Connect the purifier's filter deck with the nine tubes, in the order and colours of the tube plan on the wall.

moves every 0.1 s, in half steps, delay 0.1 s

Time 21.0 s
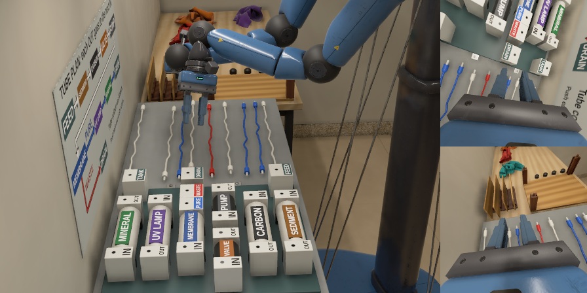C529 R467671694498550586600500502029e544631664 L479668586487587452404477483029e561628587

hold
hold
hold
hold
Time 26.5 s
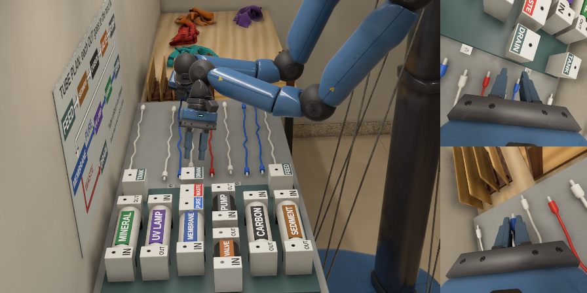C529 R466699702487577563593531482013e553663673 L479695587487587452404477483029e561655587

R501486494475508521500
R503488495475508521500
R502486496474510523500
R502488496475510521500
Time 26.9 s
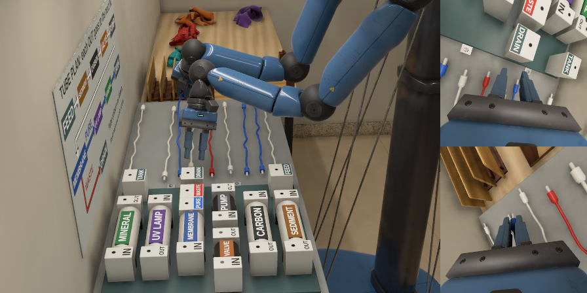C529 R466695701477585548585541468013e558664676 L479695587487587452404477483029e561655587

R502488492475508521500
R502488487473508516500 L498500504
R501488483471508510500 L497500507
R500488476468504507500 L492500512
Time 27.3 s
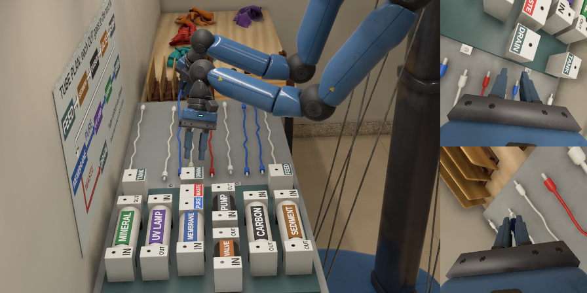C529 R466693699467589531577544454013e561665677 L479695587487587452404477483029e560654588

R501490470465502503500 L490500517
R500490467464502501500 L488500521
R501488470465502499500 L488500521
R501488470465502499500 L488500521
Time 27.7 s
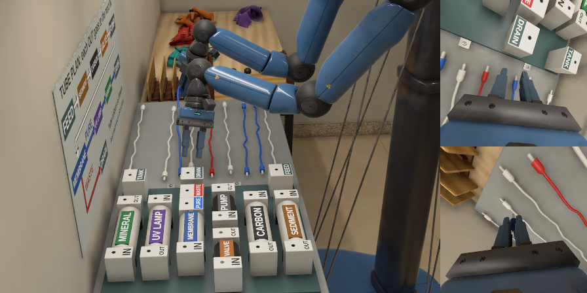C529 R466691693466593511575534443013e561665679 L477695590487587452404477483029e558653589

R502490468465502499500 L488500521
R502490468464504501500 L485498522
R502490468464504501500 L487500523
R501490470467502500500 L488500521
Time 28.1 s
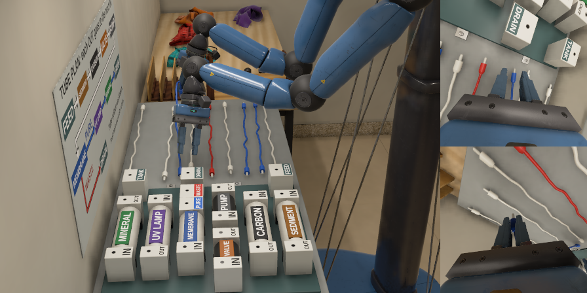C529 R467688685466592483573515433013e559665681 L473695596487587452404477483029e554649593

R500490471470500499500 L490500517
R501492479478500500500 L491500514
R502496487485502499500 L494500508
R501498494 L498500504500498500500
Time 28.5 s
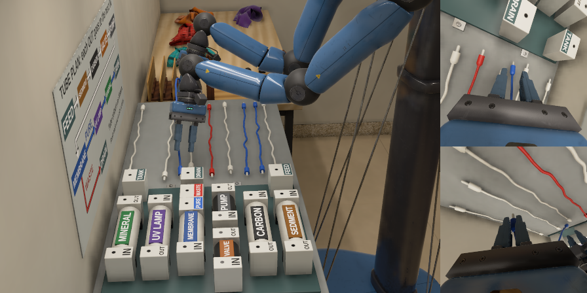C529 R467686680466587465573501431013e559665683 L471695599487587452404477483029e551646595

R501498498497500501500
hold
hold
hold
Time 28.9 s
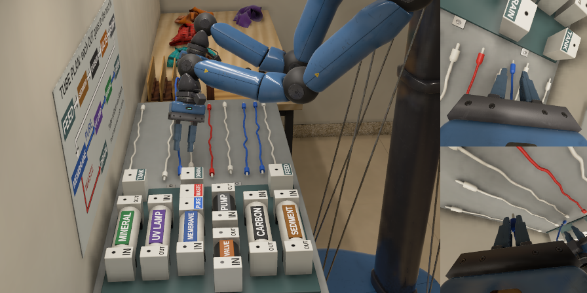C529 R467686679465586463572500431013e559665683 L471695600488587452404477482029e551646595

hold
R501500498 L501498498
hold
hold
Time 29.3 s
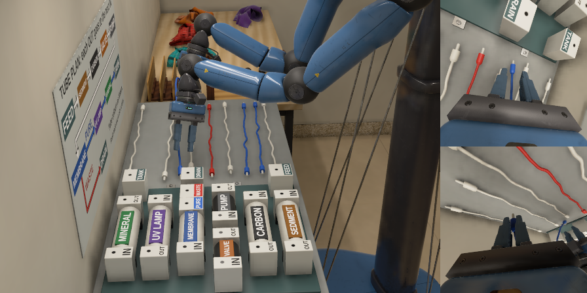C529 R467686679465586464572500431013e559665683 L471695599488587452404477483029e551646595

hold
L498510495497498501500
L494522488496496500500
L492534483496494500500
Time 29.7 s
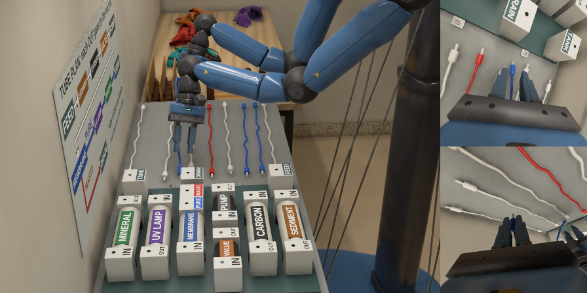C529 R467686679465586464572500431013e560665683 L470697598489586450405477481029e550645595

L494542480497494501500
L495538482
L495530487
L499520493
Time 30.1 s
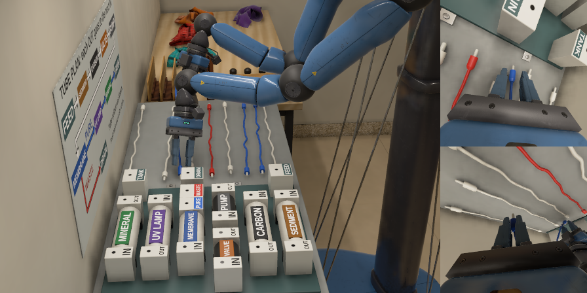C529 R467686679465587464572500431013e560665683 L469706594490585449405476479029e548644594

L500512496
hold
hold
L502500501500500500471
hold
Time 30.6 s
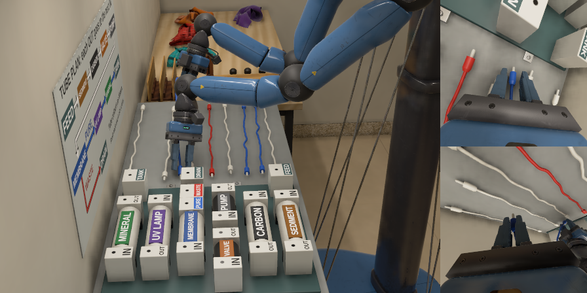C529 R467686679465586464572500431013e560665683 L469707594490585449405476479029e548644594

hold
L500498500
hold
hold
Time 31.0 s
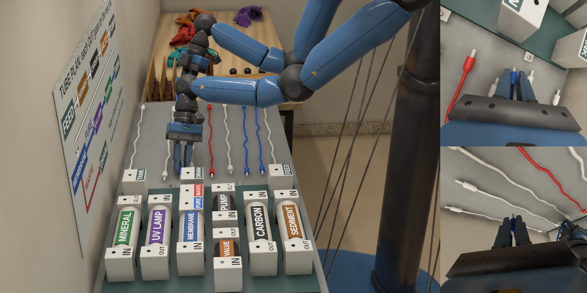C529 R467686679465586464572500431013e560665683 L469708594490585449405476479013e548644594

R499498497 L500498500
R496496485 L500490500
R493494468 L501478498502498501500
R487492443501502498500 L498460495506496501500
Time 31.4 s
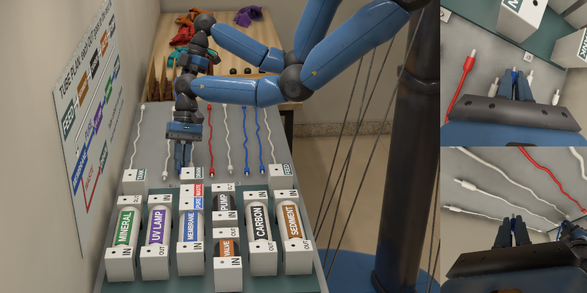C529 R466686677465587464572500431013e559665682 L469706594490585449405476479013e549644594

R482490421 L494442488511492501500
R479486408 L489432477517488501500
R477484403498500499500 L482430467524484505500
R476486400499502497500 L478434454528482507500
